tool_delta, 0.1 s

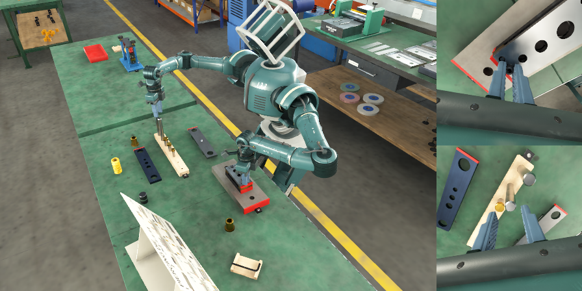R -329 876 1435, 0 100 0, 30 0 95, 36. L 76 982 1045, 1 100 0, 39 0 92, 12. Base. Camera 1067, -2 61 80, 100 4 0

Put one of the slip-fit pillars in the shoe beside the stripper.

R500500500 L500500500500500500510 B500500500
